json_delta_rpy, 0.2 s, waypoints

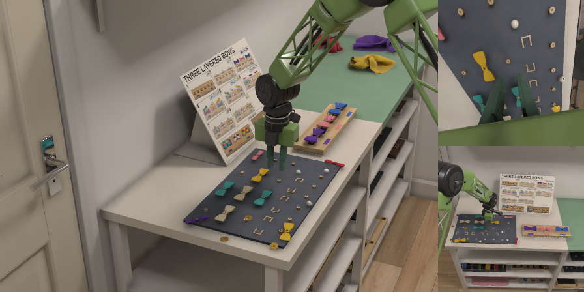R 823 32 63, 1 0 -100, -90 -43 0, 24. Base. Camera -325 1056 910, 72 -52 -45, -60 -80 -3

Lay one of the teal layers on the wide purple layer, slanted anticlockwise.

{"arm": {"position": {"x": -18.7, "y": 43.1, "z": -4.1}, "rotation": {"roll": 0.2, "pitch": 0.2, "yaw": 0.0}}, "base": {"forward": 0.0, "left": -0.1, "turn_left": 0.0}}
